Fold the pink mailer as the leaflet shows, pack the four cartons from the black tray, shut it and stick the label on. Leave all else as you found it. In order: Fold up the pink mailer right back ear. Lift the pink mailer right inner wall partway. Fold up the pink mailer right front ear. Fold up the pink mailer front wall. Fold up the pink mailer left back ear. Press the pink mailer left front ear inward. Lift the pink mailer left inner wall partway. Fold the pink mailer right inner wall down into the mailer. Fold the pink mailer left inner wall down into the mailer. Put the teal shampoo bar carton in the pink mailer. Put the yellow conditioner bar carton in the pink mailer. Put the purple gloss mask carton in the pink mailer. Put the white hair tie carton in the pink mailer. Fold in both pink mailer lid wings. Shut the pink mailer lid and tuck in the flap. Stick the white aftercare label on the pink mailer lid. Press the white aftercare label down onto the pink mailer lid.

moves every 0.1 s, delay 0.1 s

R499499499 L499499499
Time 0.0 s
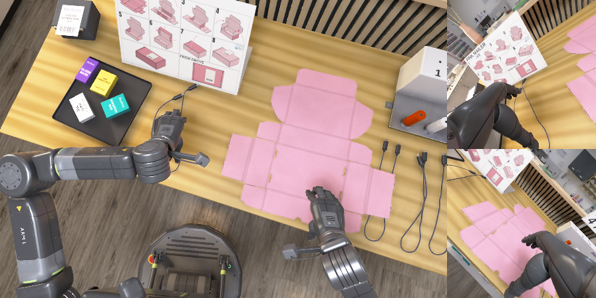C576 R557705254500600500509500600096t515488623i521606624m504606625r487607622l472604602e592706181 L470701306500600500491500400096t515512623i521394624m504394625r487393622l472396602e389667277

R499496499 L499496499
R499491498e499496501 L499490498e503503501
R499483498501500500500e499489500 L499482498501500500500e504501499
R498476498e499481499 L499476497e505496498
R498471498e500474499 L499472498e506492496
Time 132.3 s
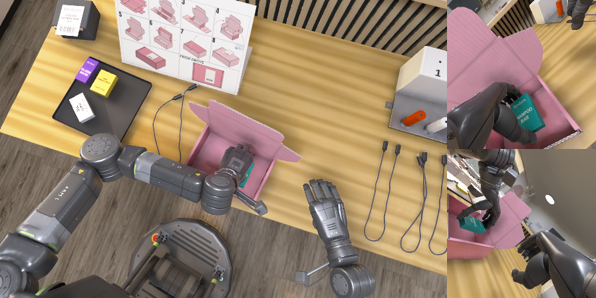C576 R557698267499578562468441574036t515521624i521572626m504572625r488573622l473575609e562689144 L513718286499600500453500412075t515501625i521411625m504411625r488412622l473413609e427683288

L501535500
L499528499e497510495
L499519499
L499509500
Lt500490501r500502500
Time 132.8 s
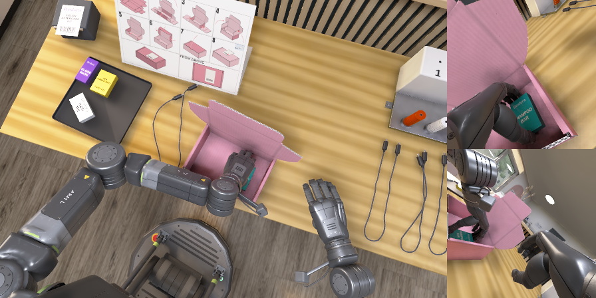C576 R557698267499578562468441574036t515521624i521572626m504572625r488573622l473575609e562689144 L515733285500600500453500412075t515501625i521411625m504411625r488412622l473413609e426689285

hold
hold
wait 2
L497498500
hold
hold
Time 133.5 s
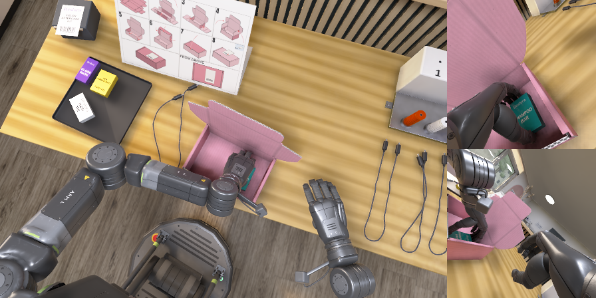C576 R557698267499578562468441574036t515521624i521572626m504572625r488573622l473575609e562689144 L514734285500600500453500412075t515501625i521411625m504411625r487412622l473413609e426690285

hold
L499499500t501492501i500503501m500503500r500502500
Lt500497500i500501500m500501500r500501500
Lt500501500i500499500m500499500r500499500
Lt499501500r500498500l500498500
Lt499502500i500498500m500498500r500497500l500499500
Lt500502500i500497500m500497500r500497500l500498500
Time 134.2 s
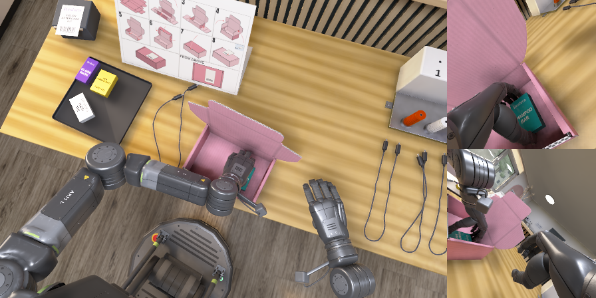C576 R557698267499578562468441574036t515521624i521572626m504572625r488573622l473575609e562689144 L514734285500600500453500412078t515503625i521410626m504410625r487411622l473412609e426690285

Lt500505499i500493500m500493500r500493500l500494498
Lt500506499i500490500m500490500r500490500l500489496
Lt500504500r500491500l500489495
Lt500500501m500495500
L499496500
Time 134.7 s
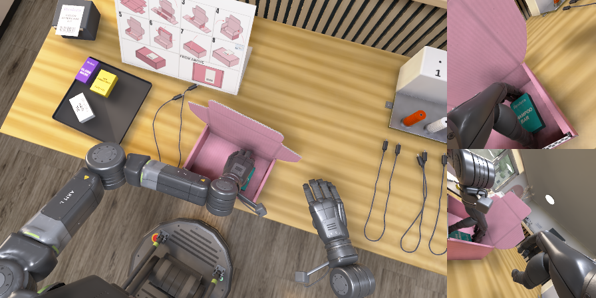C576 R557698267499578562468441574036t515521624i521572626m504572625r488573622l473575609e562689144 L514734285500600500453500412096t515510624i521398626m504399625r487399622l473401605e426690285

L499480500
L498461500t500497500m500503500r500502500l499504502
L495447501t500495500i500506500m500505500r500504500
L490445503500499500500t500495500i500509500r500504500e501475512
L482456508500495500500t500495500i500503499m500505500r500504500
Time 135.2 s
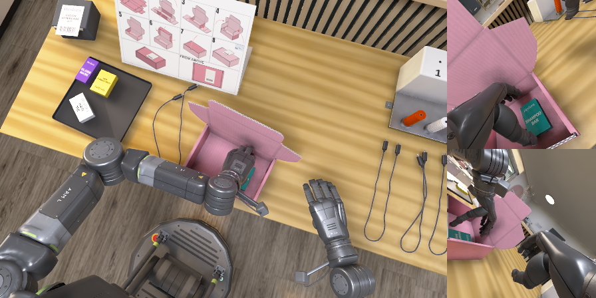C576 R557698267499578562468441574036t515521624i521572626m504572625r488573622l473575609e562689144 L513720286500600500453500412087t515504624i521403626m504402625r487401622l472405607e426685287

L474470512500490500500t500496500i500502499m500505500r500504500
L469484514500484500500t500496500m500501500r500505500
L466489516500481500500t500492501i500505501m500502500
L463493518500479500500t500499500i500501500e482498507
L459495521500479501500t500501500e477488512
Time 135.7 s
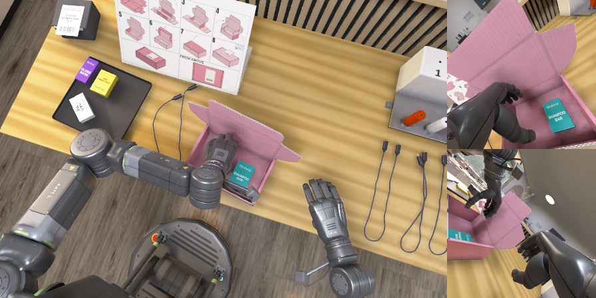C576 R557698267499578562468441574036t515521624i521572626m504572625r488573622l473575609e562689144 L501708292500600500474500404074t515496625i521408626m504406625r487407622l472406607e421680291

L454496524500479501500e469477517
L450498526500480501500e463470517
L449499527500481500500e460468515
L449500528500482500500e458466512
L449501529500483500500e458465509
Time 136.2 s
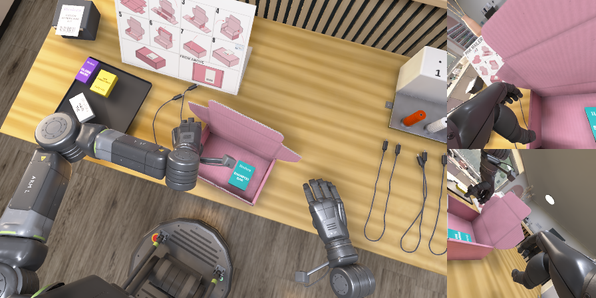C576 R557698267499578562468441574036t515521624i521572626m504572625r488573622l473575609e562689144 L479707305500600500507500400076t515498625i521407625m504407625r487407622l472406607e406670298

L449501530500484500500e459466505
L449502530500484500500e460479500
L449502530500484500500e461489497
L450503530500485500500
L450503531500485501500
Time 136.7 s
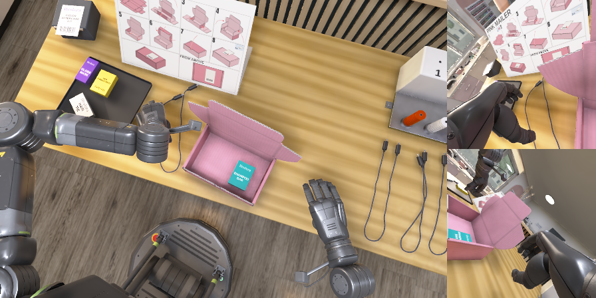C576 R557698267499578562468441574036t515521624i521572626m504572625r488573622l473575609e562689144 L455709320500600500534500406076t515498625i521407625m504407625r487407622l472406607e386658300

L450503532500485501500
L451504533500485500500
L452505533500485500500e473497491
L452505533500484500500e478495492
L453505533500484500500
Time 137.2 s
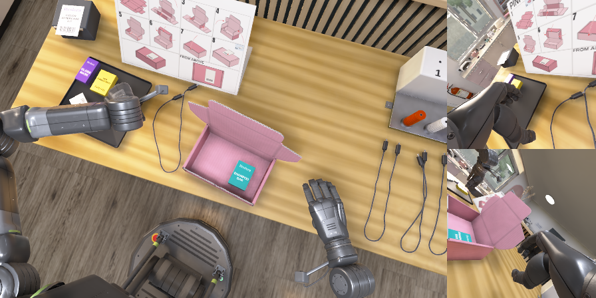C576 R556698267499578562468441574036t515521624i521572626m504572625r488573622l473575609e562689144 L431711336500600500556500417076t515498625i521407625m504407625r487407622l472406607e370658297

L453507534500483500500
L455508534501482500500
L456508535501481501500
L460509532501481501500
L463511530500480500500
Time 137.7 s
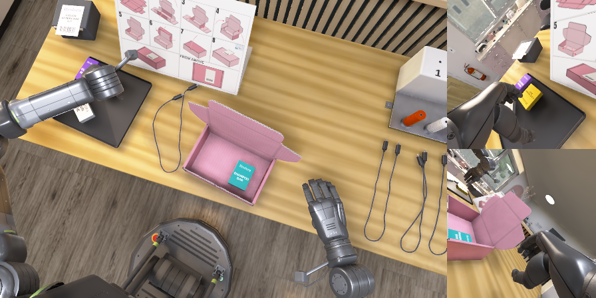C576 R556698267499578562468441574036t515521624i521572626m504572625r488573622l473575609e562689144 L410715353500600500578500438076t515498625i521407625m504407625r487407622l472406607e364658294

L470514526500481500500
L477516521501484500500e513504505
L486512512501490501500
hold
hold
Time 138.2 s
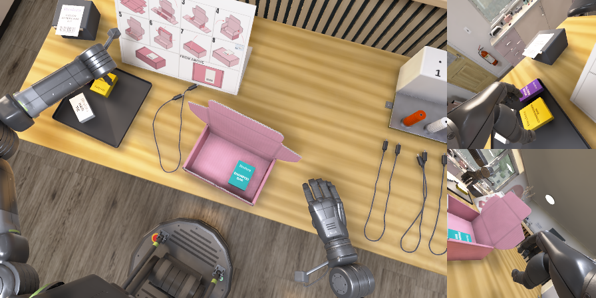C576 R556698267499578562468441574036t515521624i521572626m504572625r488573622l473575609e562689144 L398722363500600500591500459076t515498625i521407625m504407625r487407622l472406607e368660295

hold
hold
hold
L501499498
hold
hold
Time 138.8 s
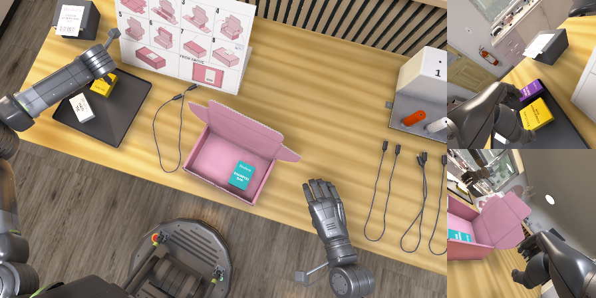C576 R556698267499578562468441574036t515521624i521572626m504572625r488573622l473575609e562689144 L398722363499600500591501459076t515498625i521407625m504407625r487407622l472406607e368660296

hold
L501510499500500499500t500499500i500502500m500502500r500502500l500502501
L502521500500501499500t500497500i500503500m500501500
L502526499t500499500i500502500m500502500
L501523500t500498500i500502500
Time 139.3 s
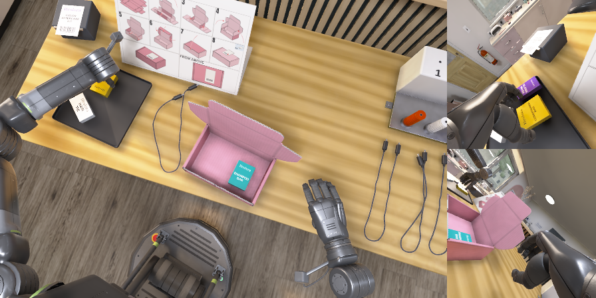C576 R556698267499578562468441574036t515521624i521572626m504572625r488573622l473575609e562689144 L399727363500600500591500459073t515497625i521410625m504409625r487409622l472408608e369662296

L500517499t500501500i500499500
L499512499
L500505499t500501500i500499500
hold
hold
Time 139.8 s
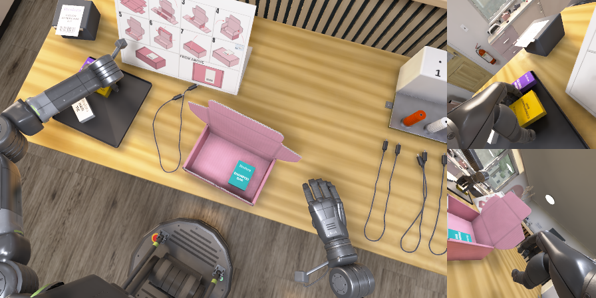C576 R556698267499578562468441574036t515521624i521572626m504572625r488573622l473575609e562689144 L399734363500600500591500458073t515497625i521409625m504410625r487409622l472408608e371665295

Lt500499500i500504500m500503500r500502500l500503501
Lt500497500i500506500m500505500r500505500l500505501
Li500506500m500505500
Lt500497500i500506500m500505500r500505500l500505500
Lt500497500i500506500m500505500r500505500l500505500
Lt500497500i500505500m500505500r500505500l500505500
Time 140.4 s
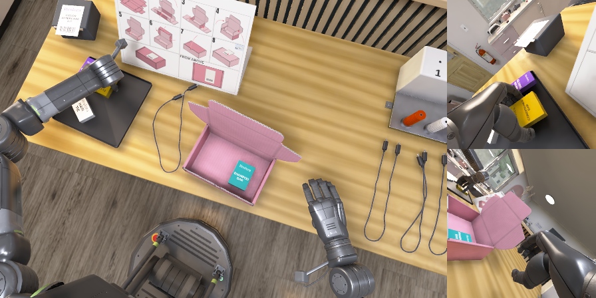C576 R556698267499578562468441574036t515521624i521572626m504572625r488573622l473575609e562689144 L399734363500600500591500458063t515494625i521416625m504416625r487415622l472415609e371665295

Lt500497500i500505500m500505500r500505500l500505500
Lt500496500i500505500m500505500r500505500l500505500
Lt500501500i500500501m500505500r500505500l500505500
Lt500498500i500501500m500500499r500505500
Lt500492500i500503500m500500499
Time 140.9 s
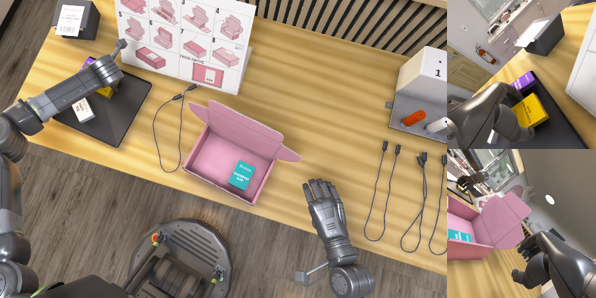C576 R556698267499578562468441574036t515521624i521572626m504572625r488573622l473575609e562689144 L399734363500600500591500458057t516493625i521421626m504422626r487422622l472423609e371665295

Lt500486499i500506499m500501499r500501500
Lt500488499m500502500r500502499
L499494499t500488499i500507499m500504500r501503499l500502500
L499487499m500505500
L500474500t499488499
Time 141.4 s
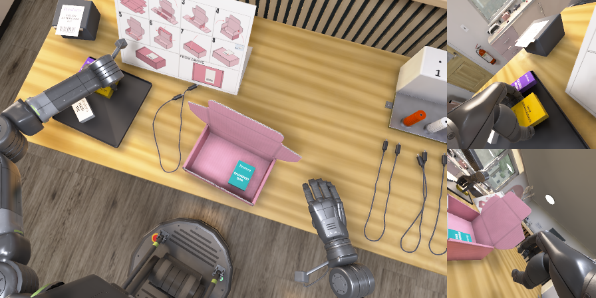C576 R556698267499578562468441574036t515521624i521572626m504572625r488573622l473575609e562689144 L399733363500600500591500458054t516490624i521422625m504422625r487423622l472425609e371665295

L500467499
L500473499
hold
hold
hold
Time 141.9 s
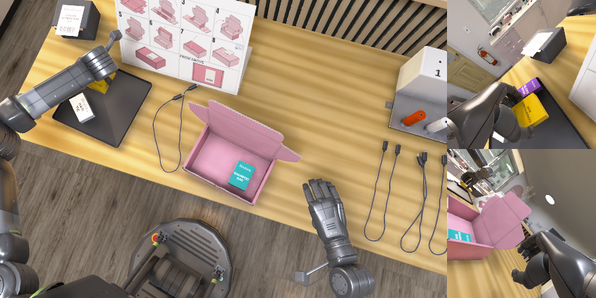C576 R556698267499578562468441574036t515521624i521572626m504572625r488573622l473575609e562689144 L399723363500600500591500458053t516491624i521422625m504422625r488423622l472426609e369662295

hold
L500498499
L503492496500502500500
L508481491500507500500e490489497
L514474484500513500500
L519475479500517500500
L524481475500519500500
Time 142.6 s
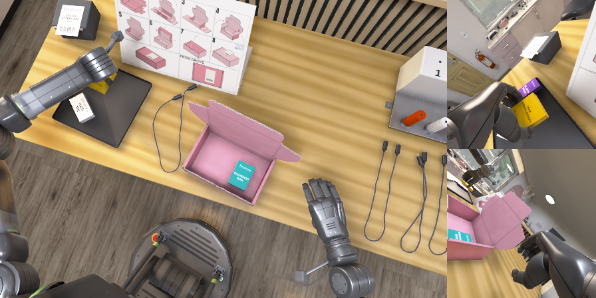C576 R556698267499578562468441574036t515521624i521572626m504572625r488573622l473575609e562689144 L402718360500600500587500451053t516491624i521422625m504422625r488423622l472426609e366659295

L528484473500520499500
L533486470500521499500
L536487468500521500500
L539488466500521500500e504496502
L541489465499520500500e507495504
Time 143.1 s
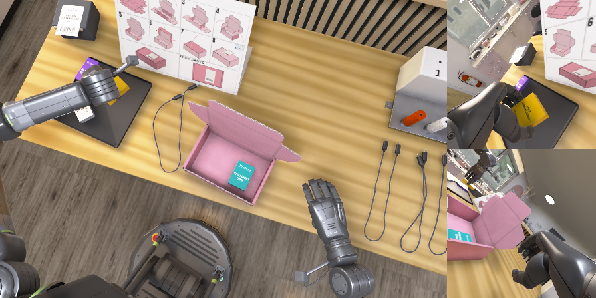C576 R556698267499578562468441574036t515521624i521572626m504572625r488573622l473575609e562689144 L416711347500600500566500425053t516491624i521422625m504422625r488423622l472426609e361657293

L543490465499520500500e512496506
L544492465500520500500e515499507
L544493466500520499500e517500507
L545494465500520499500e520501508
L545495466499520500500e523501509
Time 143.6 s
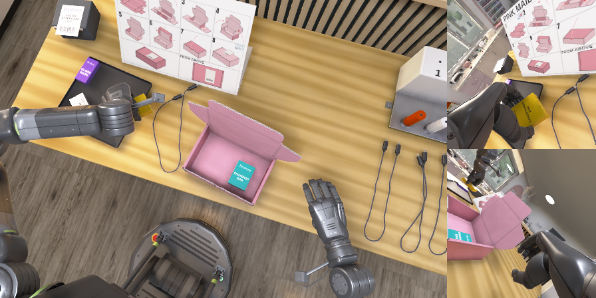C576 R556698267499578562468441574036t515521624i521572626m504572625r488573622l473575609e562689144 L434707332500600500541500409053t516491624i521422625m504422625r488423622l472426609e367655296

L544495468500520500500e526500509
L543496470500520500500e527501508
L542497472500520500500e528501507
L540499473499520500500e527502506
L538499476499520499500e524499505
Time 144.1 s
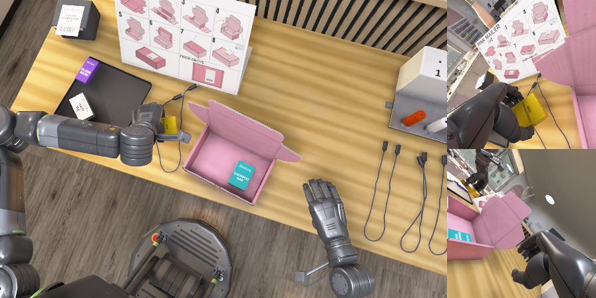C576 R557698267499578562468441574036t515521624i521572626m504572625r488573622l473575609e562689144 L457705315500600500505500400053t516491624i521422625m504422625r488423622l472426609e380656299

L535500478500519499500
L533501480500519499500
L531502482500519500500
L528503485500518500500m501504498r499502500
L526505486500517500500
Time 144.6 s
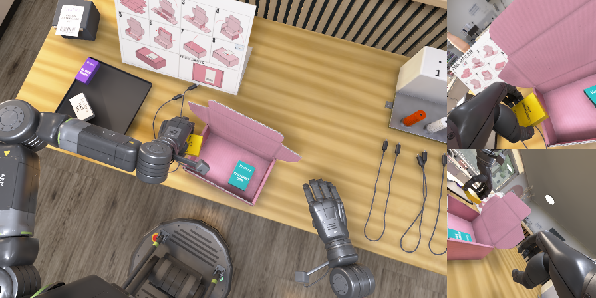C576 R557698267499578562468441574036t515521624i521572626m504572625r488573622l473575609e562689144 L475706304500600499472499404053t516491624i521422625m504422625r488423622l472426609e391657301

L527508486500514499500
L528514487500510499500e524507499
L528522488e527511498
L523530491e525515497
L515536495e517520496
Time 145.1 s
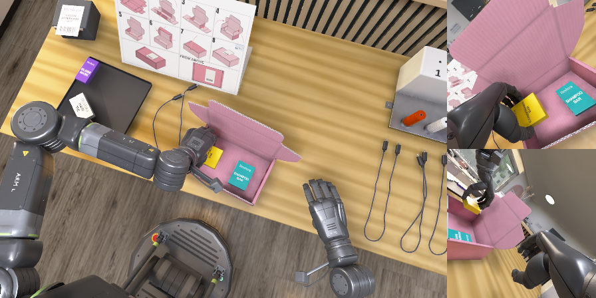C576 R557698267499578562468441574036t515521624i521572626m504572625r488573622l473575609e562689144 L487711298500600500454500411053t516491624i521422625m505422624r487423622l472426609e401660301

L507538498e509520496
L502536500
L499532500
L499523500
L498514499
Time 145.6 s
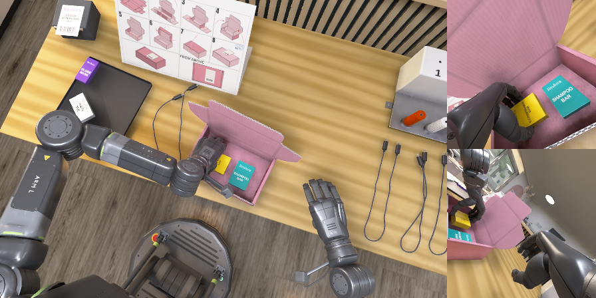C576 R557698267499578562468441574036t515521624i521572626m504572625r488573622l473575609e562689144 L493728296500600500454499411053t516491624i521422625m505422624r487423622l472426609e406669299

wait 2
L499498500
hold
Lt499491500i500505500m500503500r501502500
Lt500497500i500502500m500501500r500501500
Lt500501500i500499500m500499500r500499500l500499500
Lt500501500i500498500r500498500l500498500
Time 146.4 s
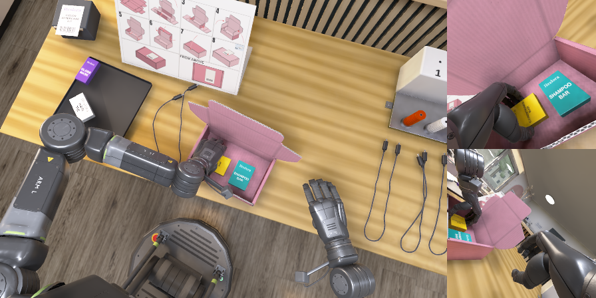C576 R557698267499578562468441574036t515521624i521572626m504572625r488573622l473575609e562689144 L493734296500600500454500411055t516492625i521422626m505422625r487423622l472426609e406671298

Lt500501500i500498500m500498500r500497500l500497500
Lt500502500i500498500m500497500r500497500l500497500
Lt500505500i500493500m500493500r500493500l500493500
Li500491500m500492500r500491500l500487500
Lt499501500i500493500l501490500
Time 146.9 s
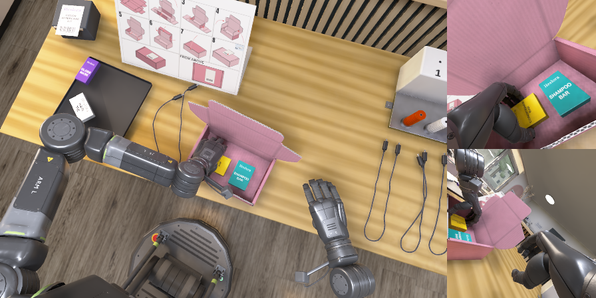C576 R557698267499578562468441574036t515521624i521572626m504572625r488573622l473575609e562689144 L493733296500600500454500411065t516496625i521416626m505416625r487416622l472419610e406671298

hold
L498497500m500498501l501498499
L499480500t500499500
L498461500t500497500i500502500m500503500r501502500l500501500e499479505
L496447501t500495500i500504500m500505500r501505500l499503500e495470507
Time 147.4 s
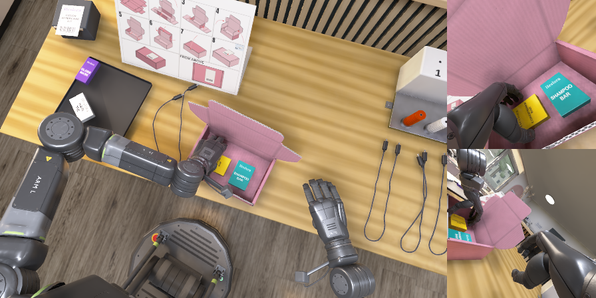C576 R557698267499578562468441574036t515521624i521572626m504572625r488573622l473575609e562689144 L493732296500600500454500411070t515496625i521411626m504411626r487411622l473412609e406670298

L492446502i500504500l499501500
L485457505500495500500t500496500i500504500m500503500l499499499
L479472509500489500500t500497500i500501500l499498498
L475484512500483500500t500499500i500501500r500501500l499494498
L473490514500481500500t500498500i500501500l499498498
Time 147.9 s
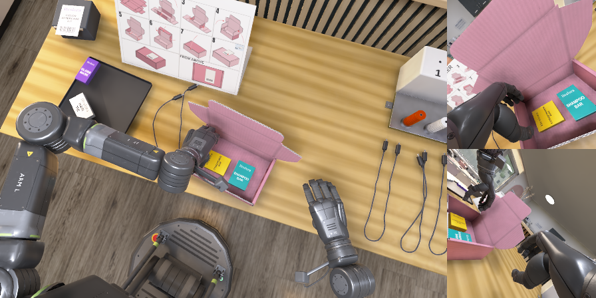C576 R557698267499578562468441574036t515521624i521572626m504572625r488573622l473575609e562689144 L487710299500600500462500408059t515490625i521416626m505417625r488416622l473416610e402659301

L469493515499480500500t500493500i500504500m500502500e487496500
L464496518499479501500t500499500i500501500m499500500l500501500e482497500
L459497522500479501500t500501500e474497500
L455499525500480500500e470499498
L452500528500481500500e467499496
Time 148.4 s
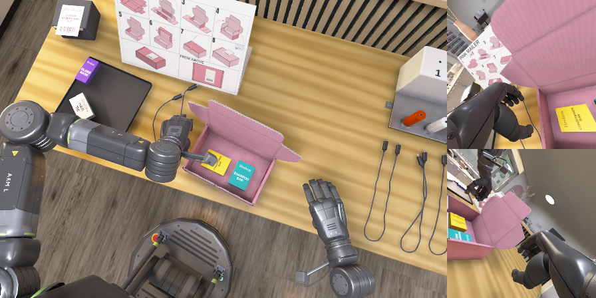C576 R557699267499578562468441574036t515521624i521572626m504572625r488573622l473575609e562689144 L471707308500600499495499400056t515488625i521418626m504417625r488417622l472414609e394658301

L451501529500481500500e465497495
L451502530500482500500
L451502531500483500500
L451502532500484501500
L451503532500484501500
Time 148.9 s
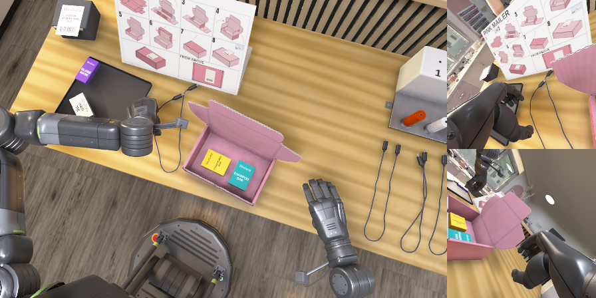C576 R557698267499578562468441574036t515521624i521572626m504572625r488573622l473575609e562689144 L448708323501600499525499403056t515489625i521418626m504417625r488417622l472414609e377657299

L452504532501485500500
L453505532501485500500e476498490
L454504533501486500500e477495490
L454504534500486500500
L454505534500486500500
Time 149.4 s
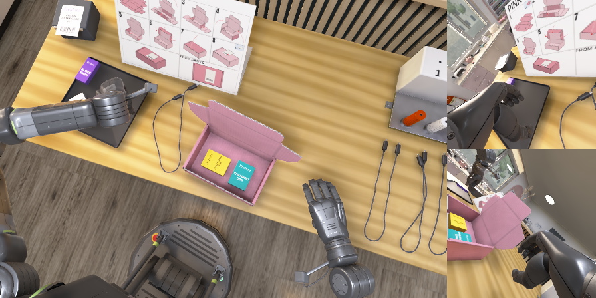C576 R556698267499578562468441574036t515521624i521572626m504572625r488573622l473575609e562689144 L426711339501600500548499412056t515489625i521418626m504417625r488417622l472414609e363657294

L455506534500485500500
L455506534500485500500
L456506534500485500500
L455507535501484501500e500499500
L456508536501483501500
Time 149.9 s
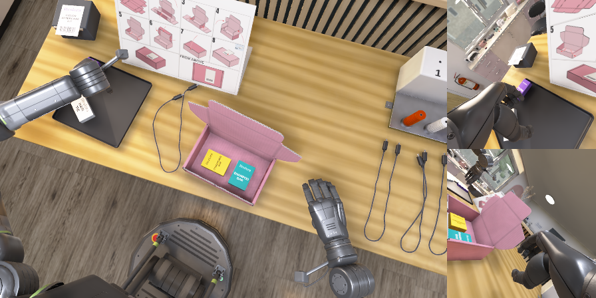C576 R556698267499578562468441574036t515521624i521572626m504572625r488573622l473575609e562689144 L404714357501600499568499427056t515489625i521418626m504417625r488417622l472414609e358657291

L458509535501482500500
L461510534501481500500
L466514530501482500500
L473516524500485501500
L484512514500491501500
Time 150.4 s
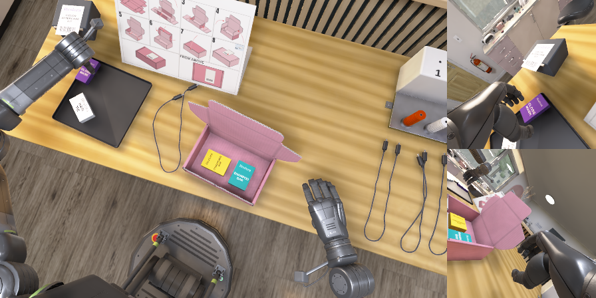C576 R556698267499578562468441574036t515521624i521572626m504572625r488573622l473575609e562689144 L385720373501600500587499451056t515489625i521418626m504417625r488417622l472414609e364659294

hold
hold
L501499499501500500500
L500499499
L502504499
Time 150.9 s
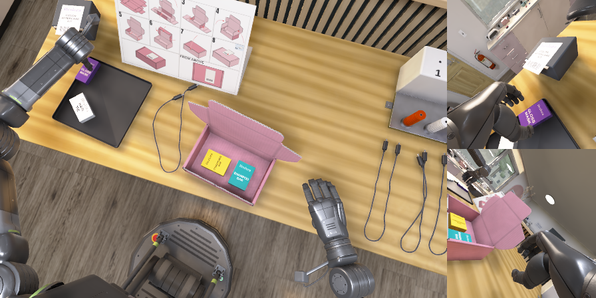C576 R556698267499578562468441574036t515521624i521572626m504572625r488573622l473575609e562689144 L383722376500600500590499456056t515489625i521418626m504417625r488417622l472414609e368661295

L505511497501499500500
L506518497
L504521497
L501518499
L500514499
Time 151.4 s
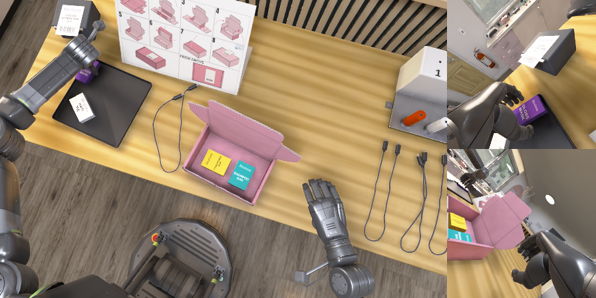C576 R556698267499578562468441574036t515521624i521572626m504572625r488573622l473575609e562689144 L385730375500600500590500456056t515489625i521418626m504417625r488417622l472414609e370664295

L500508499e503502501
Le501499501
L500500499
hold
Lt500495500i500505500m500505500r500505500l500505500
hold
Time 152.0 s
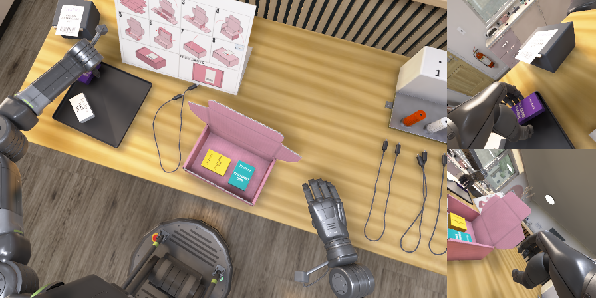C576 R556698267499578562468441574036t515521624i521572626m504572625r488573622l473575609e562689144 L385733375500600501590500457057t515489625i521417626m504417625r488417622l472414609e371665296

Li500505500m501500500r500505500l500505500
Lt500496500i500505500m500498500r500505500l500505500
Lt500496500i500506500r500505500l500505500
Lt500496500i500502500m500499500r500505500l500505500
Lt500496500i500499500r500506500l500505500
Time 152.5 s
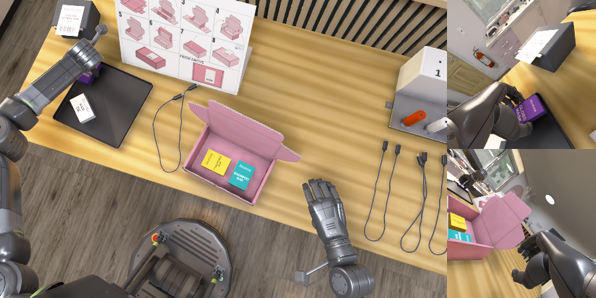C576 R556698267499578562468441574036t515521624i521572626m504572625r488573622l473575609e562689144 L384733375500600501590500457046t515482625i521424626m504418625r488424622l472423609e371665296

Lt500497499i500503499m500501500r500501500l500501500
Lt500493499i500505499m500503500r500502499
Lt500489498i500508499m500504500
L500496499i500506499r500503499
L500491499t500489498i499508499m500503499r500502500l500501500
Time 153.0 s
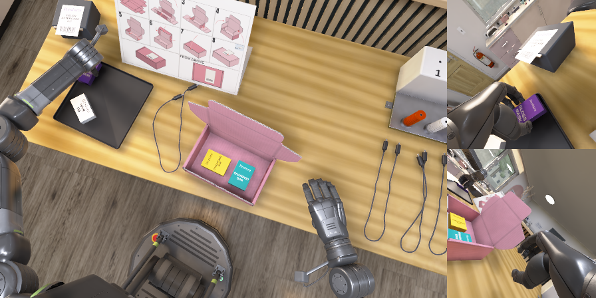C576 R556698267499578562468441574036t515521624i521572626m504572625r488573622l473575609e562689144 L385733375500600501590500457043t516480624i521425625m504420625r488426622l472426609e371665296

L500481499
L500469500
L500468499i500508499r500503499
L499480499
L499493499
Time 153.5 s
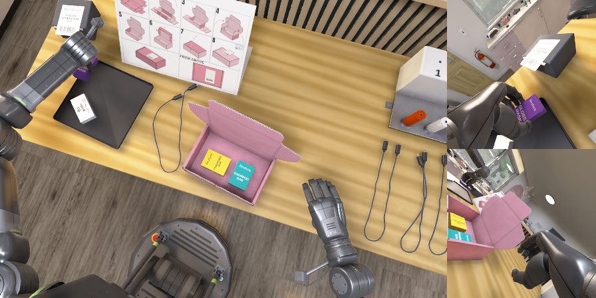C576 R556698267499578562468441574036t515521624i521572626m504572625r488573622l473575609e562689144 L385725375501600501590500456040t516479624i521425625m504423624r487426622l472427609e369661295

hold
hold
L509487491500505501500
L517476483500511501500
L526473474500516500500
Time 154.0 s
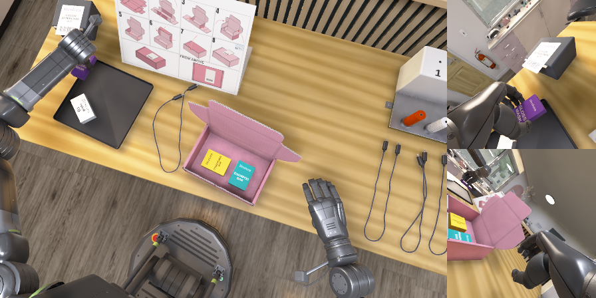C576 R556698267499578562468441574036t515521624i521572626m504572625r488573622l473575609e562689144 L385722375500600500590500456040t516479624i521425626m504423624r487426621l472427609e368660295

L531479469500519500500e478488491
L538484465500520500500
L541486463500520500500
L544488462499519499500
L545489462499518499500
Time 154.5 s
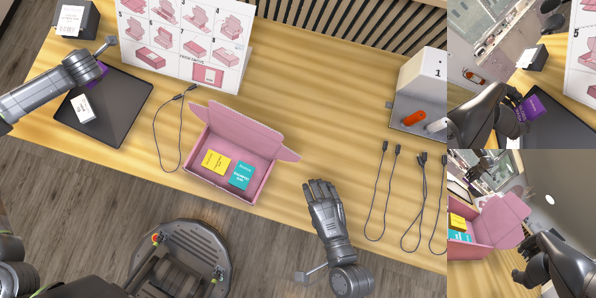C576 R556698267499578562468441574036t515521624i521572626m504572625r488573622l473575609e562689144 L401712360500600501572501430040t516479624i521426626m504423624r487426621l472427609e358656291

L546491462499517500500
L547492463500517500500e509498505
L547493464500516500500e513498507
L548493464499516500500e517497509
L547495464499515500500
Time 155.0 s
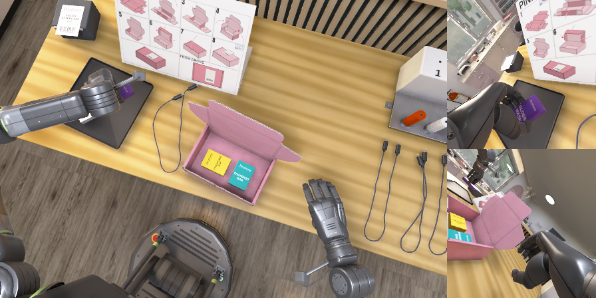C576 R556698267499578562468441574036t515521624i521572626m504572625r488573622l473575609e562689144 L423708342500600501549501413040t516479624i521426626m504423624r487426621l472427609e360655293

L548495464499515500500
L548495465500515499500
L548495466500515499500
L547496467500515500500e533499511
L548496467500516500500
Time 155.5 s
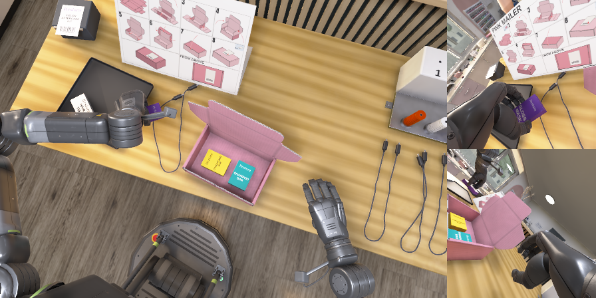C576 R556698267499578562468441574036t515521624i521572626m504572625r488573622l473575609e562689144 L446706325500600501525501403040t516479624i521426626m504423624r487426621l472427609e372657297

L548497468500516500500
L548497468499516500500
L547498469499516500500
L548498470500517499500e539500503
L547500471500518499500e538499501
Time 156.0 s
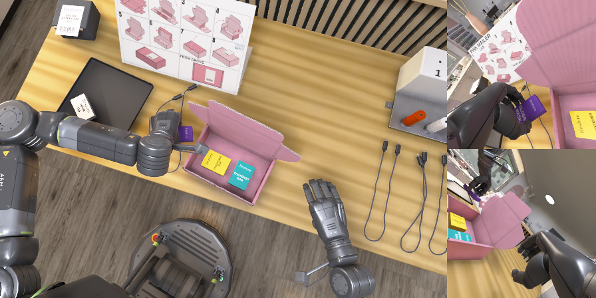C576 R557698267499578562468441574036t515521624i521572626m504572625r488573622l473575609e562689144 L469705309500600500499500400040t516479624i521426626m504423624r487426621l472427609e391657301

L547500472500519499500e538499499
L544501474500519500500e534501498
L542501475500519500500e532500497
L538503478500519499500
L536504481500517499500
